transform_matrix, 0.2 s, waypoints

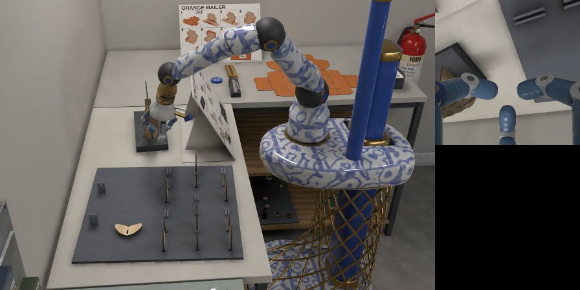R 583 22 149, 19 -20 -96, 78 62 3, 24, tips 0 -20 133, 17 10 133, -17 10 132. Base. Camera 518 1509 1030, -8 -84 -53, -100 9 1
matrix: -0.591 0.783 0.192 0.583 0.758 0.621 -0.201 0.022 -0.277 0.027 -0.961 0.149; gripper: 0.024; thumb: 0.000 -0.020 0.133; index: 0.017 0.010 0.133; middle: -0.017 0.010 0.132
base: 0.000 0.000 0.000

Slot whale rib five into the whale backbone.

matrix: -0.468 0.871 0.149 0.562 0.839 0.491 -0.236 0.032 -0.278 0.014 -0.960 0.145; gripper: 0.023
